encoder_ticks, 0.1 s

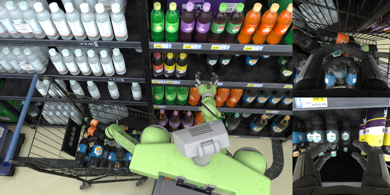R joints -36 -28 81 82 -5 -76 -50, 576 36 1190, 95 19 -26, -19 98 0, 59, tips 18 -38 147, 18 37 147, -18 37 147, -18 -37 147. L joints 69 -13 29 74 47 -92 58, 303 539 696, 39 7 -92, 20 -98 1, 0, tips 19 5 142, 18 -5 141, -18 -6 141, -18 6 140. Torso joints 697. Base. Camera -251 86 2432, 43 17 -88, 27 -96 -5
1642,1731,2969,2985,1989,1186,1483,59,18,-38,147,18,37,147,-18,37,147,-18,-37,147,2830,1895,2377,2888,2588,1000,2707,0,19,5,142,18,-5,141,-18,-6,141,-18,6,140,697,0,0,2048

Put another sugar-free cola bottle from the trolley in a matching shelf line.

1641,1731,2970,2986,1989,1186,1483,59,18,-38,147,18,37,147,-18,37,146,-18,-37,147,2822,1906,2365,2876,2584,1029,2696,0,19,-3,140,18,8,136,-18,2,138,-18,1,139,697,0,0,2048
